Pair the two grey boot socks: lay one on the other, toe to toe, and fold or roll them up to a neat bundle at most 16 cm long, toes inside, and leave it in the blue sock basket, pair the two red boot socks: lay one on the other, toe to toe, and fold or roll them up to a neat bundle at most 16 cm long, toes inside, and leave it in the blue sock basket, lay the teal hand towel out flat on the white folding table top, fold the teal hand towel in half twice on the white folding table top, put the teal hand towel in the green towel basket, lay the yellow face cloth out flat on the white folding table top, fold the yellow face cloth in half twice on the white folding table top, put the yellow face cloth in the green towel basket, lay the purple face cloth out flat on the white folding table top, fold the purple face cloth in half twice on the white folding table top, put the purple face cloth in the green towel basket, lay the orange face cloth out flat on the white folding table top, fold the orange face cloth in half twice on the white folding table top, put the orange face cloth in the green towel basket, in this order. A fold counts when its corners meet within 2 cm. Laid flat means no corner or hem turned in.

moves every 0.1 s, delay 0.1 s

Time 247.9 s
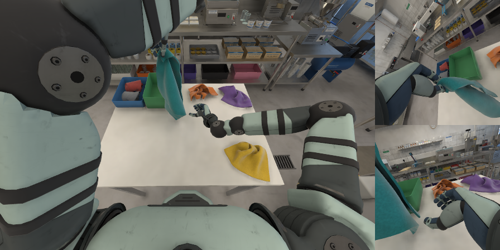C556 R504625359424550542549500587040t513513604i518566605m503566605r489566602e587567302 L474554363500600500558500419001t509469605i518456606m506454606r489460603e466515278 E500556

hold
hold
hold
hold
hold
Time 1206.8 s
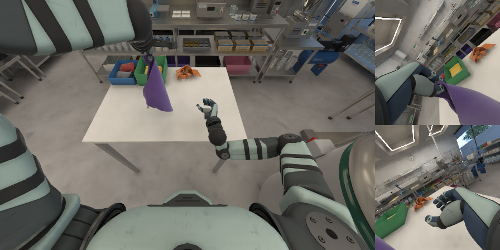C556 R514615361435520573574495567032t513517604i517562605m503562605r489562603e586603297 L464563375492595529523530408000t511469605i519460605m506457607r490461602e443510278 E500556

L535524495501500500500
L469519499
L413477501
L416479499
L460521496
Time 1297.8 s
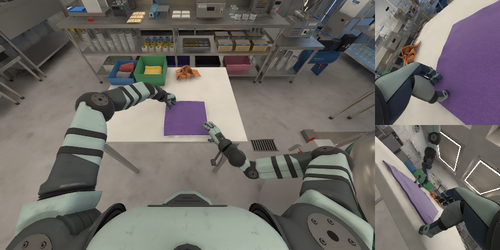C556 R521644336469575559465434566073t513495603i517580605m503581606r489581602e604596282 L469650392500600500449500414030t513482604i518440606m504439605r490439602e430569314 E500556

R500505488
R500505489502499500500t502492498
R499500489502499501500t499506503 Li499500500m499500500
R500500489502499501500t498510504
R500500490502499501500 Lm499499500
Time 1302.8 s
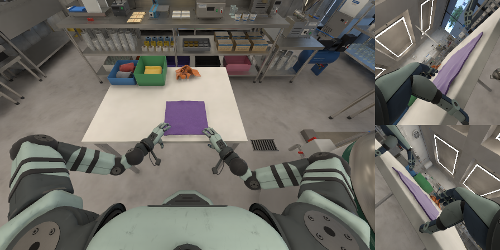C556 R521646329466572561465431563070t513498605i517581605m503581606r489581602e604601279 L465647337528581551461559429081t525530592i518414605m503413605r489412602e387586289 E500556

L500496499501501500500t489480511
Lt493484507
hold
hold
L501500499t499498501
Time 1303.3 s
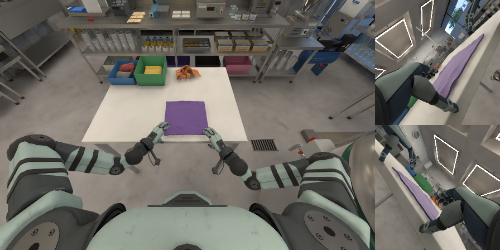C556 R521646329466572561465431563070t513498605i517581605m503581606r489581602e604601280 L465645337529581552461559430081t514510603i518414605m503413605r489412602e386586289 E500556

R500500499499500500500 L501500499499500500500t499491501i500502500m500504500r500504500
R500499500498500499500 L501499499498500501500i500504500m500505500r500505500e498498498
R499498501495500497500 L501498498497500502500t499496501i500503500m500505500r500505500
R499497502491501495500 L502497497494500503500i500500499m500504500r500504500
R498497504487501493500 L502498497491500505500i500497498
R498497505485501492500 L502498498490500506500
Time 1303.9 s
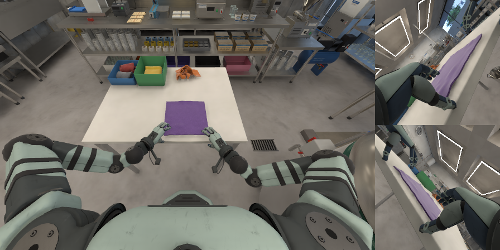C556 R521645330469578555463437568070t513498605i517581605m503581606r489581602e605597281 L466645337527584547459554426073t513505604i517421607m504418605r490417602e386583289 E500556

R498497506484501492500 L502498498489500506500t500494501i500494499m500501500
R498498507484500491500 L501498499488500507500t501481502i500502500m500504500
R499499508484500491500 L501499500488500507500t500497500i500496499m499500500
R501500509484501491500e478447525 L501499501487500507500i500500499m500499500e511479508
R502500512483501490500e471451527 L501500504485500508500t500502499i500498499m500500501e526464516
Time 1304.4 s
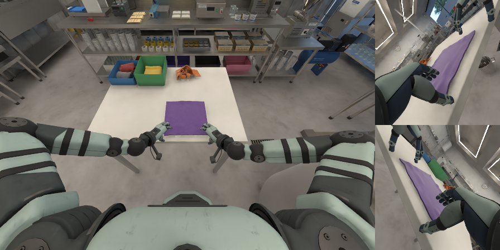C556 R520645333482593532456464582071t513498605i517581605m503581606r489581602e604577288 L467645336517594530454534418061t513494606i517420607m503421605r490419602e389567292 E500556

R503502515483501490500e468462524 L499502507484499509500t501486500i500507501m500505500
R504503516483501490500e469471520 L501503511484499510500t500502500i500499500m500499500
R503505515483501491500e470480518 L503505511484499510500t500506499i500500499
R501505512485501492500e474488515 L502506508485500509500
R500507506488500493500 L502507504488500507500t500505499
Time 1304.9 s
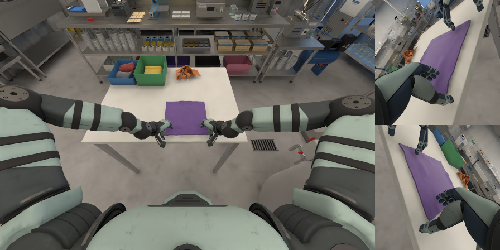C556 R522646340498600503454496589071t513498605i517581605m503581606r489581602e589559299 L468646339502600503452503412064t513497605i517420606m503421605r490419602e404552301 E500556

R500507502492500495500 L501507501492499504500
R499507500495500497500 L501506500496500502500
R499505499 L500505499498500501500
R500503498
Rm501500500
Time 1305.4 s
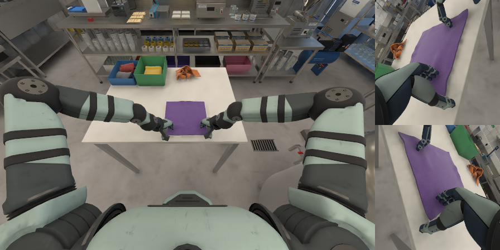C556 R522649342506599490455512588070t513498605i517580605m503580605r489581602e582557303 L468649341495599490452488413070t513502604i517420605m503420605r490419602e412550304 E500556

Li501500500
hold
R501502496 L499503497
R501502493 L499503494500501500500
R501503490m501500500 L499503491
R501503488 L499503489500501500500
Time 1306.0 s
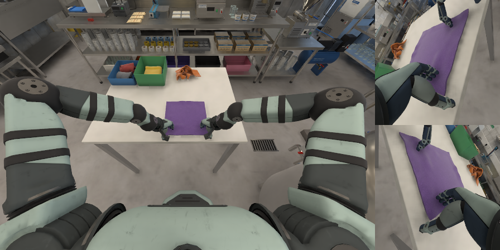C556 R522649341505599490455511588071t513498605i517581605m503581605r489581602e583557303 L468649341495599490452489413070t513502604i518419605m503419605r490419602e411550304 E500556

R502503487 L499502489500500500500
R502503488500499500500 L499502490500500500500i500501501m501502501
R502503489502499502500 L499503491502500499500
R502505490505500503500i501498500 L499505491505500497500
R502506491507500504500m500498501 L499506491507501496500m500502501
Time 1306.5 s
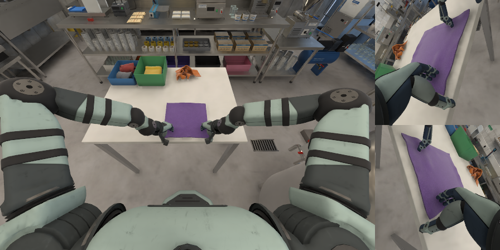C556 R522650337504600492454509588071t513498605i517581605m504582605r489581602e585558301 L468650337496600493452492413071t513502604i518419606m504418605r490419602e410551303 E500556

R501506491508500505500 L499506491508501495500
R501507491509500505500 L500506491508501495500m500503500
R501507491509500505500 L500507491508500495500
R502507490509499505500 L500507492508500495500i500502500
R502507491509499505500m500497501 L499506492508500495500
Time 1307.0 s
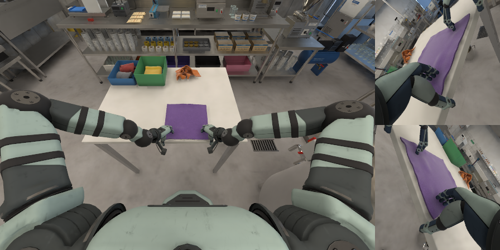C556 R522652334496600508454490589071t513498605i518581605m503582605r489581602e593564298 L468651334505600509452510413071t513502604i518419606m503419605r490419602e402558301 E500556

R501507491509500505500i499499501 L499506491509501495500m501503501
R501506491508500505500m500496501 L500506492509501495500
R501506492508500505500m500495500e513530486 L500506493509500495500
R502507493509500505500i500498500 L500506492509500495500
R502507492510500505500 L499506492509499495500i501501500
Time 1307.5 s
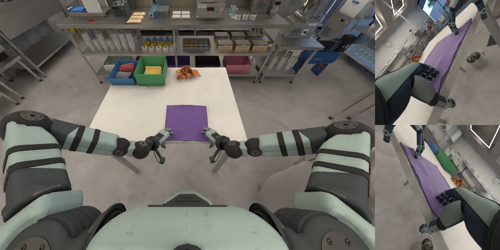C556 R522654331487596524456472585071t513498605i517581606m503582606r489581602e602577291 L469653331514596525453528416070t513502604i517420605m504419606r490419602e393571297 E500556

R502506492510500505500i500498500m501496500 L499506493509499495500m500503500
R503506492510501505500 L499506494510500495500
R503507492509501505500 L498506494510500495500i500501500
R502506493509501504500 L498506493509499495500
R502506494509501503500 L499506494508499495500
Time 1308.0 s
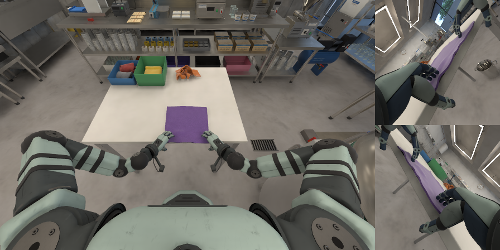C556 R522656328478589541459454579070t513498605i517581605m504581605r489581602e603592286 L469656329523589540456546423070t513502604i518420605m504420606r490419602e391588293 E500556

R502506494508500504500 L500505494508500496500
R501505494508500504500 L500505495508500496500m500502499e502524491
R501505493508501504500i501498500m500496500 L499505495508499496500e501524489
R501505493508501504500 L498505495508499496500e501523487
R501505494507500504500e497518490 L499505494508499496500e502520489
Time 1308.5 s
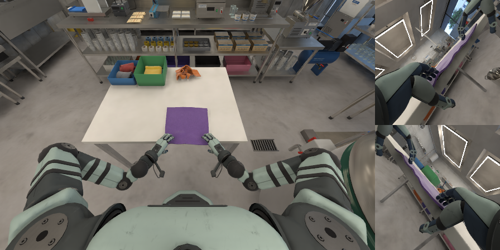C556 R522657327471579554463439570070t513498605i517581605m504581605r489581602e600603283 L469657327530579553461561431070t513502604i518419605m504420605r490419602e392601289 E500556

R501505494507500503500m499497500e498518488 L499505495508499496500e503519490
R502505495506501502500i500499500e498514490 L499504496506499497500i499502500e503515493
Lm499502501e501507496
hold
Li500502501
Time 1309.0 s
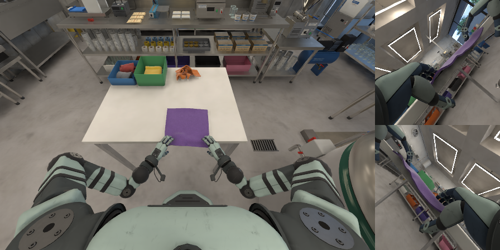C556 R522659325467571562467430563071t513498605i518581605m503581605r489581602e599610279 L470659326534571562466570438070t513502604i517419605m503419605r490419602e393609285 E500556

hold
Ri499498501
hold
Rm501497501
Lm500502500
L498501499
R503502500 L497501498i501502500m501502500
R504502501e504500494 L496502497e496502492
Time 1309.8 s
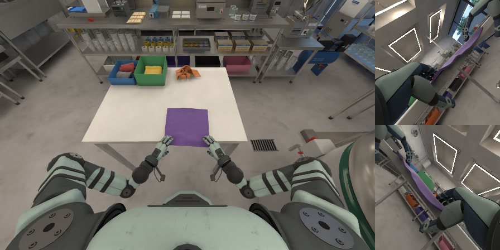C556 R522658325467571563467429563070t513498605i517581606m503581606r489581602e599610279 L470658326534571562466571438070t513502604i517419605m503420605r490419602e393609285 E500556

R505502501499501500500m500497500e505501492 L496502496500499500500e494504490
R504501500e504501494 L496501496e495503491
R503499501500501500500i500498500 L497498498e495501493
R502497501501501500500 L498496501501499500500e495499495
R501496500502501501500 L498495501e496500494
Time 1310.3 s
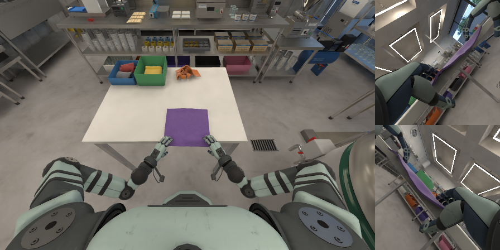C556 R523658326467570563468429562069t513498605i517580606m504580605r489581602e601610277 L469658325534571562466571438069t513502604i518420605m504420605r490419602e391610281 E500556

R499495501i500500499e501503495 L500495502501500500500i499500500m500499500e497500495
R496496503501500501500i500501500m500501500e500504496 L503496505501500500500i499499500e500501498
R493497505501500500500i500502500m500502500e497504500 L506497507501500499500e502503500
R491498506501500500500 L507498508501500499500i500499500e504504501
R491498507m500502500 L507498508e504503502
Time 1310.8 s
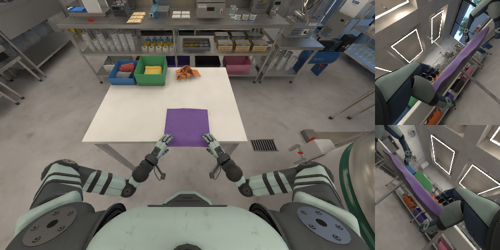C556 R520656328467569565469427561070t513498605i517580605m504579606r489581602e600612276 L470656328534569564467572439070t513502604i517420605m504420605r490419602e390611279 E500556

R491497507 L507498508501500500500
R491497506501500500500 L507497507502500499500
R492498506 L507497507
R493498505501500501500 L506498506
R496498502 L504499504
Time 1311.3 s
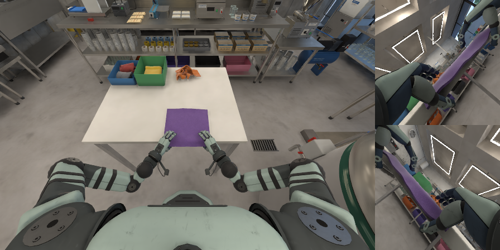C556 R516656332467568566469426560071t513498605i517581605m504581606r489581602e597613279 L474655332535567565468574441070t513502604i517420605m504420605r490419602e392612281 E500556

R499499500500500500500
hold
hold
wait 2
L499500498
R501500499
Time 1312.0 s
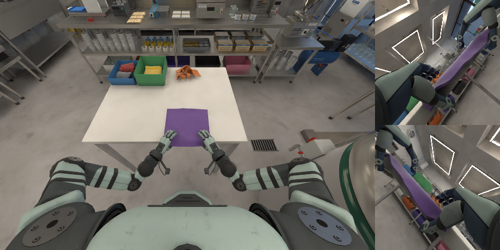C556 R515655332466568566469426560071t513498605i517581605m504581606r489581602e596614280 L474655333535567565468574441070t513502604i517420605m504420605r490419602e393613282 E500556

L500500499
hold
hold
R500498499m500499500r500499500 L500498498t500498500i500501500m500501500r500501500
R500496498t500504500i500496500m500496500r500496500 L500496498t500495500i500504500m500505500r500505500
R500496497r500495500 L499496498t500495500i500505500
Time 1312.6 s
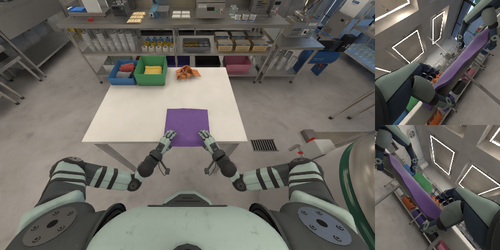C556 R516655332466568566469426560070t513498605i517581605m504581606r489581602e596613279 L474655332535567565468574441069t513502604i517420605m504420605r490419602e393613282 E500556

R500496497t500504500i500496500m500495500r500495500 L499496498501500500500t500495500m500505500r500505500
R500496498501500500500t500504500i500496500m500495500r500495500 L500496497t500495500i500505500m499505500r500505500
R500496498t500504500i500495500m500495500r500495500 L500496497t500495500i500505500m499505500r500505500
R500496498t500504500m500495500r500495500 L500497497t500495500m500505500r500505500
R500496498t500504500i500495500m500495500r500495500 L500496498500500499500t500495500i500505500m500505500r500505500
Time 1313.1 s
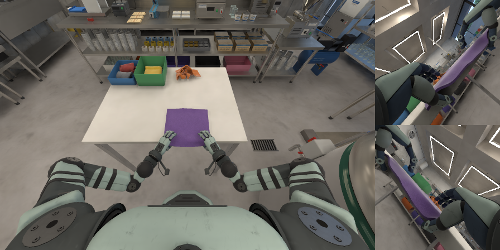C556 R516653331466567566469426560058t513504605i517574605m504573606r490573602e597613279 L474653332535567565468574441054t513494604i517427605m503428605r490427602e392612281 E500556

R501497498t500504500i500495500m500495500r500495500 L499497498t500495500i500505500m500505500r500505500
R501498497t500504500i500495500m500495500r500495500 L499497498t500495500i500505500m500505500r500505500
R501498497t500504500i500495500m500495500r500495500 L499498497t500496500i500505500m500505500r500505500
R501498497t500504500i500495500m500494500r500495500 L499498497t500496500i500505500m500505500r500505500
R501498498t500504500i500495500m500494500r500495500 Lt500496500i500505500m500505500r500505500
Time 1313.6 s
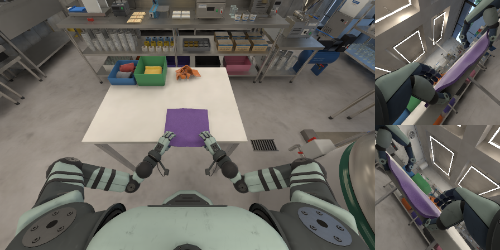C556 R516652330466567566469426560045t513509605i517567605m504566606r490566602e598613279 L474652331536567565468574441040t513487604i517434605m503435605r490434602e392611281 E500556

R501498498t500504500i500495500m500494500r500495500 L499498498t500496500i500505500m500505500r500505500
R501498498t500504500i500495500m500494500r500495500 L499498498t500496500i500505500m500505500r500505500
R500498497t500505500i500495500m500494500r500495500 L499498497t500496500i500505500m500505500r500505500
R500498497t500505500i500495500m500494500r500495500 L499498497t500496500i500506500m500505500r500505500
R501499497t500505500i500494500m500494500r500495500 L499499497t500496500i500506500m500505500r500505500
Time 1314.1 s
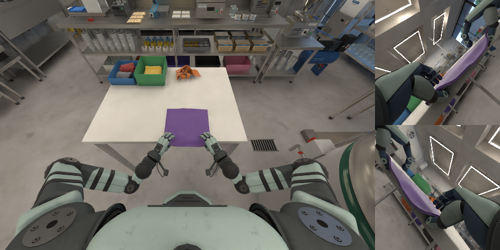C556 R516651330466567566469426560031t513515605i517559605m504557606r490558602e598612278 L473651330536567565468574441027t513482604i517442605m503443605r490442602e391611281 E500556

Rt500505500i500494500m500494500r500495500 Lt500496500i500506500m500505500r500505500
R501500497t500506500i500494500m500494500r500495500 L499500498t500496500i500506500m500505500r500505500
R501499497t500506500i500494500m500494500r500495500 L499499497t500495500i500506500m500505500r500505500
R501499497t500506500i500494500m500494500r500494500 Lt500495500i500506500m500505500r500505500
R501499498t500506500i500494500m500494500r500494500 L500499497t500495500i500506500m500505500r500505500
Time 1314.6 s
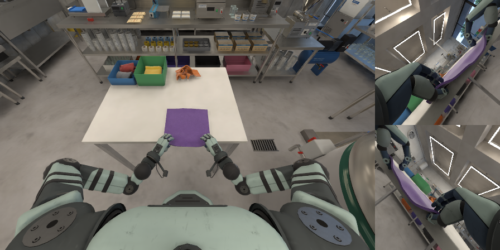C556 R517651329466567566469426560014t513523605i517551606m504548606r490551602e599612278 L473651329536567565468574441013t513476605i517451606m503450605r490449602e391611280 E500556

R501499498t500506500i500494500m500494500r500494500 L499499498t500495500i500506500m500506500r500505500
R501499498t500506499i500494499m500494499r500494500 L499499498t500495500i500507499m500506500r500505500
Rt500506499i500493498m500495499r500494500 Lt500495500i500507498m500506500r500505500
R500500498t500507499i500493498r500494500 L500500498t500494499m500506499r500505500
R500500498t500502500 Lt500496499i500503499m500503499r500505500
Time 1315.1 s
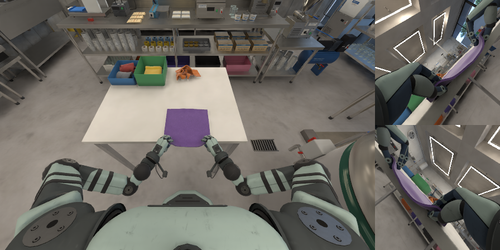C556 R517651328466567566469426559002t513528605i517544606m504542606r489542603e599612278 L472651329536567565468574441002t513472605i518457606m503457607r490457602e390611280 E500556

R500500498t500504499i500497499m500497498 L499500498t500488496i499507497m501505497
Rt500512496i499495498m500495497 Lt501482494i499511496m501506496
R501500498t501519494i499492497m500493497 Lt502478492i499512495m501508496
Rt502523492i499490496m501492496
Rm501492496 L500500498
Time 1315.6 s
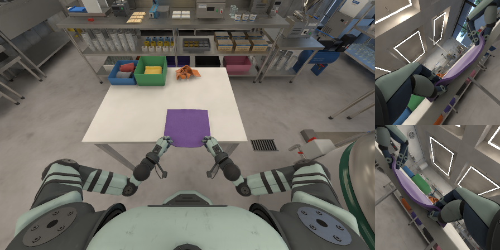C556 R517651328466567566469426559001t513527605i517541605m503541606r489538603e599612277 L472651328536567565468574441000t514471605i520459605m503458606r490461602e390611279 E500556

hold
Rt501523492 L500499499
hold
R500499499
R500496500499500500500i498489495 L500496499
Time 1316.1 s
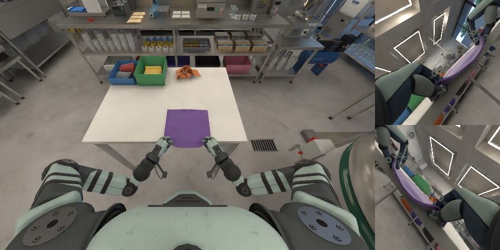C556 R518651328466567566469426559000t513529606i519541605m503540606r489538603e599612277 L472651328536567565468574441000t515471605i522459605m503457607r490461602e390611279 E500556

R500492500498500500500 L500492500498499500500
R500485501496501500500 L500485501496499501500
R500479502494502500500t502523491 L500479503494498501500
R500476504492503500500i495492496 L500475504492497501500
R500475506490503500500 L500474506490497501500
